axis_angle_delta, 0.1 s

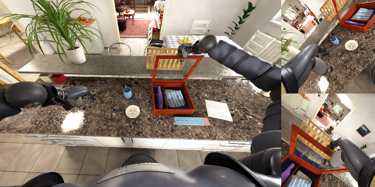R 674 -329 368, 28 -1 -96, 96 -2 28, 28, tips 15 25 125, 24 68 125, 6 68 125, -10 40 66, -22 39 60. L 399 222 318, 0 0 -100, -91 42 0, 30, tips 15 -24 124, 24 -69 125, 7 -69 125, -10 -40 66, -22 -39 60. Base. Head -6 52. Camera 126 -8 714, 62 -6 -78, -10 -100 0

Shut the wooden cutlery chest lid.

right position: -0.7 0.1 -0.1; rotation: -0.10 -0.99 0.00 0.5; gripper: 2.6; thumb: 0.0 0.0 0.0; index: -0.1 -0.4 0.0; middle: -0.1 0.0 0.1; ring: 0.0 0.0 0.0; little: 0.0 0.0 0.0
left position: -0.1 0.0 0.0; rotation: 0.27 -0.95 0.17 0.1; gripper: 3.0; thumb: 0.0 0.0 0.0; index: 0.0 -0.1 0.0; middle: 0.0 0.0 0.0; ring: 0.0 0.0 0.0; little: 0.1 -0.1 -0.1
